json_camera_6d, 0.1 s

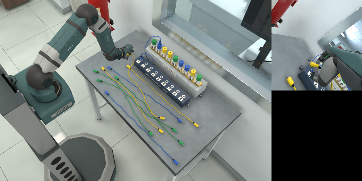R -36 -232 1617, 29 37 88, 52 -84 18, 3, tips 18 34 106, 19 58 108, 7 45 63. Base. Camera 2125, -1 -57 -82
{"arm": {"position": [-0.036, -0.232, 1.617], "rotation": [-0.803, -0.408, 0.434, 0.520, -0.835, 0.178], "gripper": 0.003, "thumb": [0.018, 0.034, 0.106], "index": [0.019, 0.058, 0.108], "middle": [0.007, 0.045, 0.063]}, "base": [0.000, 0.000, 0.000]}

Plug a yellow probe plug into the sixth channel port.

{"arm": {"position": [-0.003, -0.221, 1.592], "rotation": [-0.794, -0.288, 0.536, 0.445, -0.875, 0.190], "gripper": 0.000, "thumb": [0.018, 0.037, 0.104], "index": [0.019, 0.054, 0.106], "middle": [0.007, 0.045, 0.064]}, "base": [0.000, 0.000, 0.000]}
